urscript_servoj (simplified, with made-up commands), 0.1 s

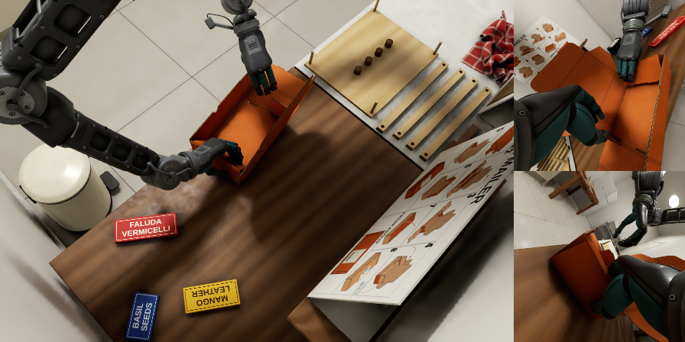R joints -7 59 -66 94 -39 31 3, 138 -186 38, 34 44 -83, -50 84 24, 29, tips 15 28 123, 19 74 126, 4 70 126, -12 64 122. L joints -27 21 -86 97 -79 -80 83, 15 -16 116, 27 15 -95, -93 29 -22, 22, tips 15 -28 125, 21 -65 125, 4 -65 125, -13 -66 122. Torso joints 598. Base. Camera 580 -443 1079, -34 27 -90, 53 84 5
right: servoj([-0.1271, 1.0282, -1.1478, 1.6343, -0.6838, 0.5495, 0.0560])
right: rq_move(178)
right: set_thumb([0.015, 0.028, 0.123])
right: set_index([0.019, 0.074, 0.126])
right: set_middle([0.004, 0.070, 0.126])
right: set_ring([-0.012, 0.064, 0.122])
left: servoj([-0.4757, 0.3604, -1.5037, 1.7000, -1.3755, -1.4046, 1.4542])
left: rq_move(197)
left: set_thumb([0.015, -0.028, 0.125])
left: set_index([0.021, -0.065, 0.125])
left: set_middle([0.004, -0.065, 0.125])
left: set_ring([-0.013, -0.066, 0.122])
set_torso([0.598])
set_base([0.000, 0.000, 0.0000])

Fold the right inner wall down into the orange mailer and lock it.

right: servoj([-0.1230, 1.0273, -1.1523, 1.6340, -0.6904, 0.5456, 0.0604])
right: rq_move(216)
right: set_thumb([0.016, 0.067, 0.104])
right: set_index([0.020, 0.044, 0.116])
right: set_middle([0.005, 0.057, 0.121])
right: set_ring([-0.012, 0.059, 0.121])
left: servoj([-0.5168, 0.3153, -1.4620, 1.6770, -1.3676, -1.4660, 1.5668])
left: rq_move(196)
left: set_ring([-0.012, -0.065, 0.122])
set_base([0.000, 0.000, -0.0001])
